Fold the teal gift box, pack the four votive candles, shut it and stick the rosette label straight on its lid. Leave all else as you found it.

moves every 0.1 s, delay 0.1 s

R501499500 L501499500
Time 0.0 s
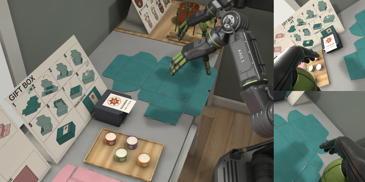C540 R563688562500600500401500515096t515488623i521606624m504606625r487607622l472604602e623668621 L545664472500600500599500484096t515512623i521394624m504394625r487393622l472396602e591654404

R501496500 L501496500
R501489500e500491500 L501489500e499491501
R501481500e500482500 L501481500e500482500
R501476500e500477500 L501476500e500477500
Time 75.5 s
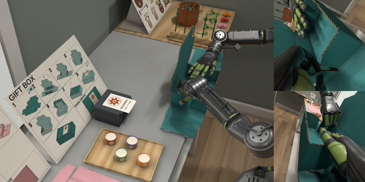C540 R579732544488588455439457433028t554604574i526641601m505653602r483642601l460623585e670691575 L547727503460590518462501407000t518465606i520450607m507455562r490457556l478458551e591680408

R504513500t501500500 Lt500506500i498490501m500500502r500501502l500501501
Rt499500500 Lt500500499i498493501m500501509r500502506l500502505
Lt500496500i499496501m500503510r500502504l500501504
Rt498500501 L500498500t500499500i499496500m500500512r500502506l501501506
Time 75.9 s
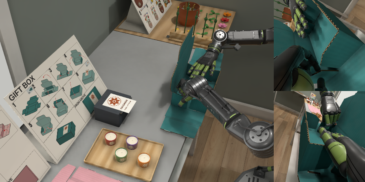C540 R579732544488588454439457433028t557604574i526641601m505653602r483642601l460623585e670691575 L547727503460590517462501407008t518471606i518440607m507456564r490458558l478460552e591680408

Rt499500501 L500491499499500499500m499499511r500501505
Rt501500501 L500481498t500504500i500495500m499497510l501501504
Rt499501500 L500470498i500497500m500499503r500500502
Rt499500500 L501467495t499506501i499495500m500500499
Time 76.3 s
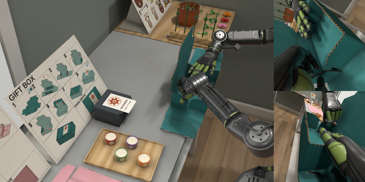C540 R579732544488588454439457433028t556604575i526641601m505653602r483642601l460623585e670691575 L548723503461590517462501407009t518470606i518436608m506456578r490460565l479461558e590678407

L498469484503500498500i499496500r500500501
Rl499497504 L493472470506500497500t499507500i499494500m500501498
L490480458508500497500m500500498
Rt499501500 L488486452510500496500t499505500i499494500m500500498
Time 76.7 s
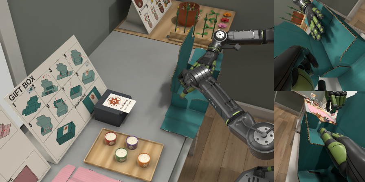C540 R579732544488588454439457433028t555604574i526641601m505653602r483642601l460624584e670691575 L546709495463590521463506407018t517476607i517430608m506456577r490460566l479461559e590673399

Rl499495505 L487489450511500495500t500504500
Rt500500499r500499500l499494506 L487489450510501496500t499506501i499494501
Rt501499500r499503496 L487489451510501496500
Rt501499500l498497503 L488490456509500496500
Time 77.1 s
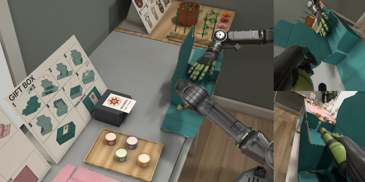C540 R579732544488588455439457433027t554605574i526641601m505653602r483641602l460622586e670691575 L541704474468588535463522410028t516483607i516423608m506456575r490460566l479461560e597672383

L493494475505500497500t500501501
Rt502499500l498498502 L498498493501500499500
Rr500503496
Rt503499500
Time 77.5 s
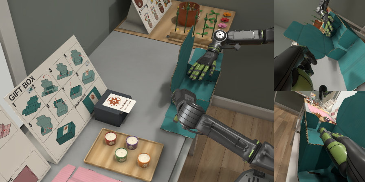C540 R579732543488588454439458434028t555604574i526641600m505653602r482642601l460622586e670691575 L538701462472586543464532412032t516485608i516421609m506456575r490460566l479461560e600671378

Rl499498503
hold
Rt500499501 L500500503
Rt497501501l499495505 L500500504
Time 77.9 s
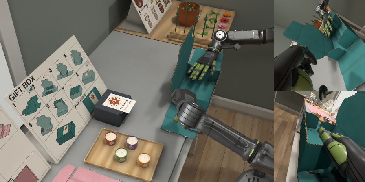C540 R579732543488588455439458433029t558603574i526641600m505653602r483642601l460625583e670691575 L538701462471586542464531412032t516485609i516421609m506456575r490460566l479461560e600671378

Rt495501501l499494506
Rt495502500l499496504
Rt495502500
Rt498501500
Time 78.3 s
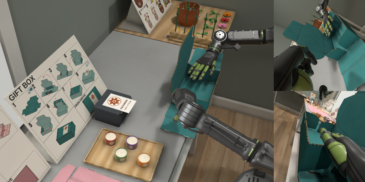C540 R579732543488588454439458433027t553604574i526641600m505653602r483642601l460622586e670691575 L538701463471586542464531412032t516485609i516421609m506456575r490460566l479461560e600671378

Rt498500500
Rt498500500l498498503
Rt499500500 Li500499502
Lt501504506i500494509m500499509
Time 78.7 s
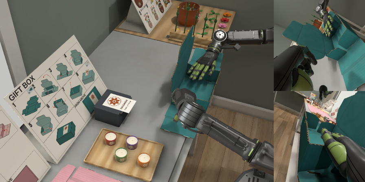C540 R579732543488588454439457433027t551605574i526641600m505653602r483642601l460624584e670691575 L538701463471586542464531412032t516485609i516421609m506456575r490460566l479461560e600671378

Rl499497503 Lt501512513i502485515m499493529
Rl499496504 Lt501520514i504477512m499466546
Lt498521508i505486506m500446538
Rl499496504 Lt499514501i505496501m501452518
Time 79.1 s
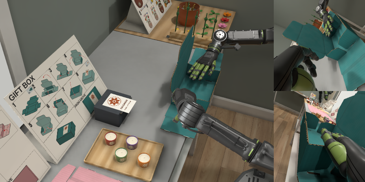C540 R579732543488588455439457433027t551605574i526641600m505653602r483642601l460623585e670691575 L538701463471586542464531412070t517502623i518398625m505437617r490460566l479461560e600671378

Lt499506499i505498499m501472502
Rl498497502 Lm501486500
Rl498498501 Lt500501500
Rl498498501 Lt500501500
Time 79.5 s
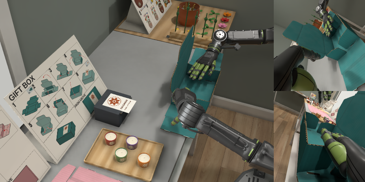C540 R579732543488588455439457433027t551605574i526641600m505653602r483642601l460622587e670690575 L538701462471586542464531412096t515512623i523399626m506395625r490460566l479461560e600671378

Rl499498500
Rl499499499 Lt500497501i500498500m500501500
Rl498500498 L501502510496500501500t500495502i500501500m500505500e495496503
Rl498500497 L502508523489500504500e489494510
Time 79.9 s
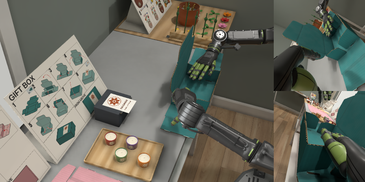C540 R579732543488588455439457433027t551605574i526641600m505653602r483642601l460622586e670690575 L538701463471586542464531412096t515511623i524397625m506394626r490460566l479461560e600671378

Rl498501497 L503512532485500506500t500498501i500501500m500499500
Rl498501497 L503513535484500506500t500495501i500502500m500501500r500500499
Rl499499500 L503513533485500506500t499500500i500499500m500500499r499500500
L504515532485500506500t499497501i500502501m500503500r500500499l500500499
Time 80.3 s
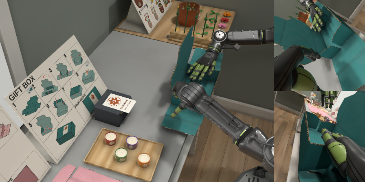C540 R579733543489588454438458434026t550605574i526641600m505653602r483642601l459626580e670691575 L539707475464591523462508408092t516505625i524400626m506397626r490460566l479461560e594670386

Rl499497504 L504519526489500505500t500502500i500499500r500500501l500499500
Rl498497504 L503523516495500503500m500501500l500500501
L503524510498500501500l500500501
R505512500499500495500l498496505 L504522509
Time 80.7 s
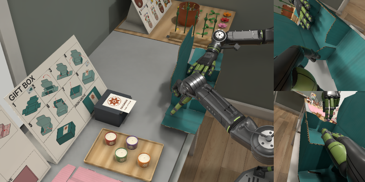C540 R579733543490588454438458434026t550605574i526641600m505653602r483642601l460625581e669691575 L540716484459590510462493408093t515507625i524399626m506399625r490460566l479461560e590671396

L504514511
Rl498497505 L506506513
Rt500499501 L506502511
Rl498496505
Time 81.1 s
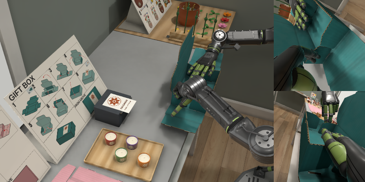C540 R579732543490588454438458433027t550605574i526641600m505653602r483642601l460625582e670691575 L542720488458590511462494408091t515507624i524399626m506403626r490460566l479461560e590674399

Rl499496504 L501494501m501494500
Rt501500501l499496504 L498482495m501492499
Rt503499501l499497504 L495474484502500499500
Rt501500500i500502497l499495506 L493475471506500497500m500499500
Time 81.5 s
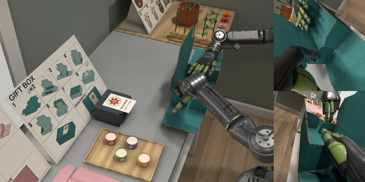C540 R579732543489588454438458433027t551605575i526641600m505653602r483642601l460623584e670691575 L542715487459590511462494408094t515507624i524399626m507398625r490460566l479461560e590673398

L492481460510500496500m500502500
Rl499496505 L491486454513500495500m500501500
Rl499496504 L491488451514500494500m500501500e517495467
Rl499497504 L491488451514500494500
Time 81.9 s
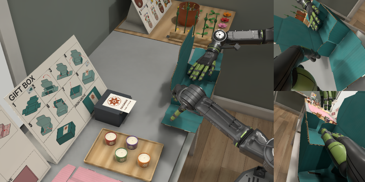C540 R579732543489588455439458433027t551605574i526641600m505653602r483642601l460623585e670691575 L538708472464590523462509408094t515507624i524399626m507399625r490460566l479461560e595671385

L493491464510500496500
L497496485504500498500
Rr500499500l499496504
Rr500503496
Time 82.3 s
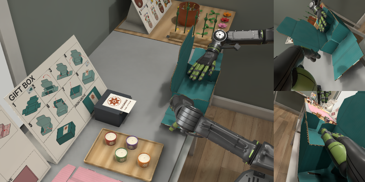C540 R579732543489588455439458433027t551605574i526641601m505653602r483642601l460623585e670691575 L536705457469588537463525410093t515507624i524399626m507399625r490460566l479461560e600669377

hold
hold
L505508493502500499500
L513519480505500498500
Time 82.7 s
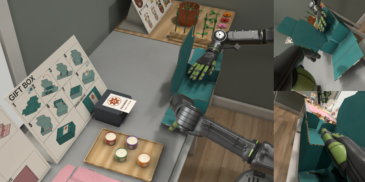C540 R579732543489588455439458433027t551605574i526641601m505653602r483642601l460622585e670691575 L536705457470588537463525410093t515507624i524399626m507399625r490460566l479461560e599669377

L518527471506500497500
L519528470507500497500
L516531476508500497500
L512534486508500497500
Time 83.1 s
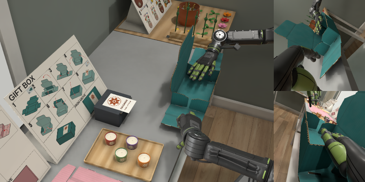C540 R579732543489588455438458433027t551605574i526641601m505653602r483642601l460623585e670691575 L543717445473585546465535413093t515507624i524399626m507399625r490460566l479461560e608672370

L507535496509500496500
L504535502509500496500e501522517
L502536504508500496500e498521521
Rl499498503 L501536504508500496500e496522526
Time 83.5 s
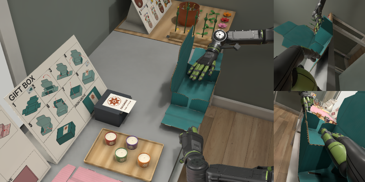C540 R579732543489588455438458433027t551605574i526641601m505653602r483642601l460623585e670690575 L547732443478579557467549419093t515507624i524399626m507399625r490460566l479461560e612681373

L503526507506500497500
L505510512503500499500
Rl499495505 L505498511
Rl499494506 L503488507
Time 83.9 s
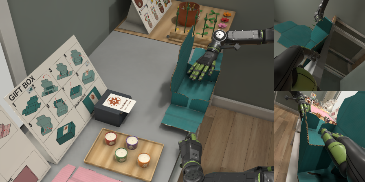C540 R579732543489588455439458433027t551605574i526641601m505653602r483642601l460624584e670690575 L548741447481575563469557424093t515507624i524399626m507399625r490460566l479461560e611688381

Rl499496504 L502482505
L503480506
L503479508
Rr500499500 L503477511
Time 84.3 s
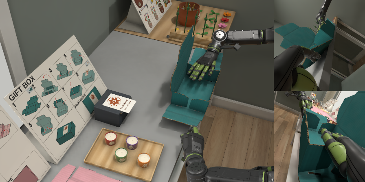C540 R579732543489588455439458433027t551605574i526641601m505653602r483642601l460622586e670690575 L549735449481575563469556423093t515507624i524399626m507399625r490460566l479461560e613686377

Rr499503496 L504477513
Rl499498503 L504478514e498490492
L503483511e498492494
L502492506
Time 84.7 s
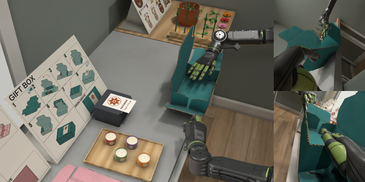C540 R579732543489588455439458433027t551605574i526641600m505653602r482641602l460623584e670690575 L551725454481575563469556423093t515507624i524399626m507399625r490460566l479461560e613683374

Rr500503496l499497503
Rl500496504
hold
hold
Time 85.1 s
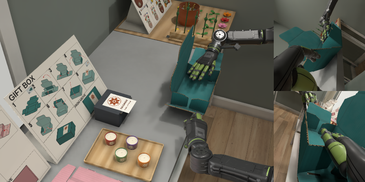C540 R579732543488588455439458433027t551605574i526641600m505653602r483642601l460623585e670690575 L551723455481575563469556423093t515507624i524399626m507399625r490460566l479461560e613682373

L497494507499501500500
Rl499498502 L494486516
L492482523499500501500
Rt500500499l499498501 L491483525499500501500t500499500m500501500
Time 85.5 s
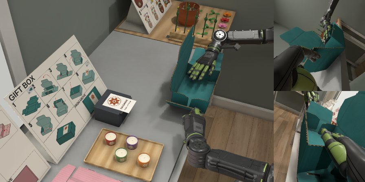C540 R579732543488589455439458433027t551605574i526641600m505653602r483642601l461622586e670690575 L549720459481576563468556423093t515507624i524399626m507399625r490460566l479461560e611682374

L491484526499500501500t500497501i500501500m500502500r500500499l500500499
Rl498498501 L491486527498500501500t500492502i500503501m500504501r500500497l500500497
Rt501500500l498498500 L493487528t500488502i500506501m500506500l501500497
Rl498499499 L496488528t500486501i500507501m500507500r500500497l501499497
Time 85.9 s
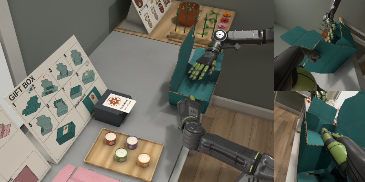C540 R579732543488589455439458433027t551605573i526641600m505653602r483642601l460622586e670690575 L546713470480577561467553422085t515502626i524401626m507403626r490460564l478461558e606681380

Rt501500501l498500498 L500491528502500499500t500485501i500507501m500507500r500500497l501499497e491500513
Rt499500501l498501497 L503496528504500498500t500486499i500507500m500507500r500500497
Rl498501496 L506501529505500498500t500499499i500502499m499500500r500500497l500500498
Rt498500500l499502496 L508503528505500498500t500517498i500493498m500493500r500500505l500501504
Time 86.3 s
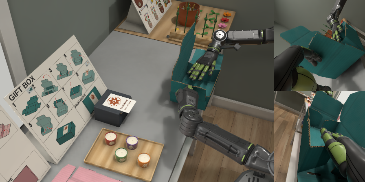C540 R579732543489589455439458433027t552605574i526641600m505653602r483642601l459623586e670690575 L546710482482575564468557424056t515484627i523411627m506414626r490460561l479460555e602682386

Rl499502495 L510504528506500498500t499516498i500495499m500491500r500500504l500501503
Rl500503494 L511503527506500498500i500497499m501495499r500500505l500501504
Rl500504493 L512505527t500502500m501500500l500500502
Rt500500501l500504493 L515511530t500491501i501506501m501506500r500499499l500499500
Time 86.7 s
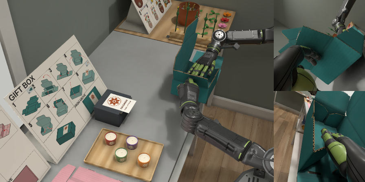C540 R579732544491588454437459434026t551605574i526641600m505653602r483642601l459624584e669690575 L549710492484569571471565430077t515499625i522404625m505411625r490460565l479461559e602688393

Rt500500501l500503493 L515516531493501503500t501482500i502512501m501510499r500500497l501500497e494500511
Rt499500501l500503493 L514516530486501505500t501473498i503511501m500514498l501500497
Rt497500501l500503493 L513515525482501507500t501477496i503505499m500509498r500500497l501500497
Rl499503493 L514515521481502507500t499504500i503489501m501494501r500500502l500500502
